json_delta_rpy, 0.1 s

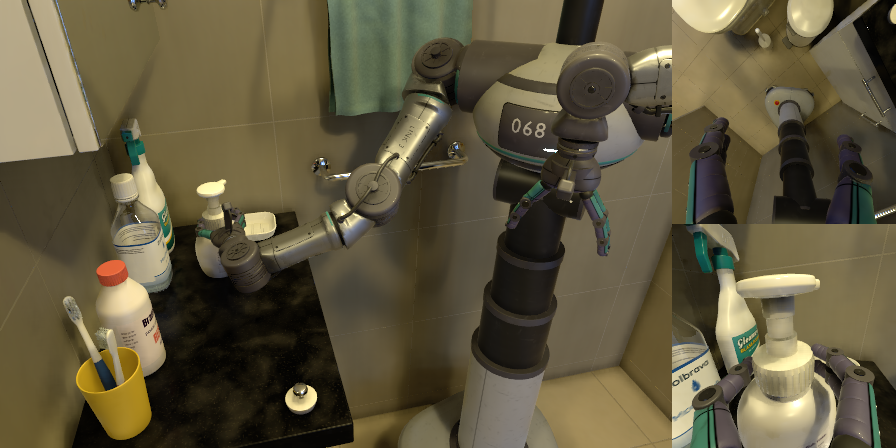R 289 -483 116, -50 -87 -2, -87 50 1, 44, tips 0 -28 96, 8 27 97, -8 27 97. L 271 66 251, 0 0 -100, 0 -100 0, 83, tips 0 50 96, 8 -49 97, -8 -49 97. Camera 792 121 555, -70 -48 -52, -55 84 -4

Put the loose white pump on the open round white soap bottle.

{"right": {"grip": 0.54, "thumb": {"thumb_x": 0.0, "thumb_y": -1.1, "thumb_z": 0.0}, "middle": {"middle_x": 0.0, "middle_y": 1.1, "middle_z": 0.0}}}
